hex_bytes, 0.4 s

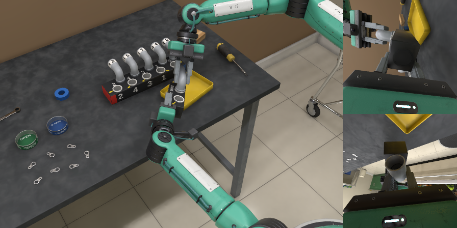R 13 849 932, -14 77 -62, 97 25 9, 28. L -37 885 862, 7 16 98, -24 96 -14, 46. Camera 1002, -2 74 68, 100 2 0

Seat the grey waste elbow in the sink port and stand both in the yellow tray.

81A81C8319507DEA2EFFF8018008017FC7F67FEACD
